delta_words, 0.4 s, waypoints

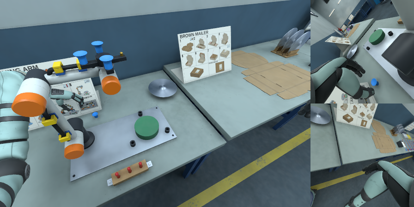R 348 227 166, -19 94 -28, 53 34 77, 81, tips 13 -10 103, 18 89 104, 3 90 105. L -365 428 388, 4 100 8, -91 7 -41, 40, tips 13 -13 104, 17 -66 105, 3 -65 106. Base. Head 0 36. Camera 555, 0 72 69, 100 0 0

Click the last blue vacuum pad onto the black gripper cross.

R right 0t500500500i500500500 L right 0 tipaway 0t500499500m500500500 B508516435
